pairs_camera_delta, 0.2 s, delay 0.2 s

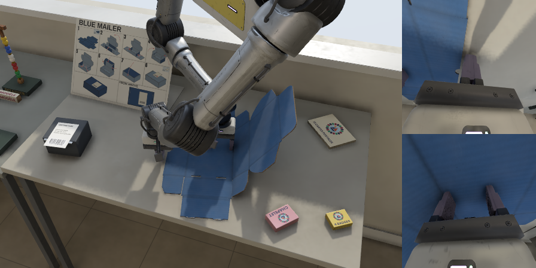R 67 34 1392, 2 73 69, -100 -5 8, 64. L -134 69 1341, 2 72 69, -100 -4 7, 0. Base. Camera 1778, -2 -73 -69

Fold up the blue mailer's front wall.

R: position x=-1 y=+5 z=+6 rotation rx=+0.0 ry=+0.1 rz=-0.1 | L: position x=+6 y=+11 z=+13 rotation rx=+0.0 ry=+0.7 rz=+0.7 grip=+1 | base forward=+0 left=+0 turn_left=+0.0
